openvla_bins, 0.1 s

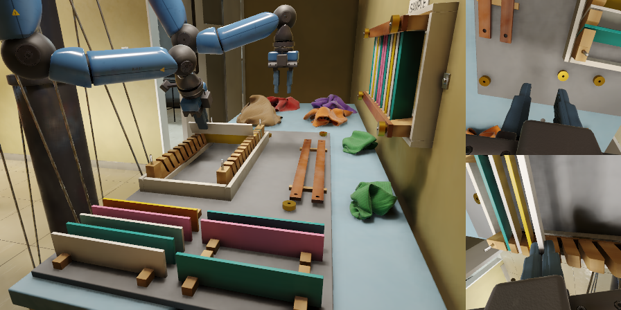R -90 -95 940, 17 63 75, -22 77 -60, 5. L 170 -223 1047, 3 95 33, -96 -6 28, 32. Base. Camera 328, -3 -95 -32

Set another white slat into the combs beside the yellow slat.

130 134 135 128 128 128 0 128 128 128 128 128 128 86 128 128 128
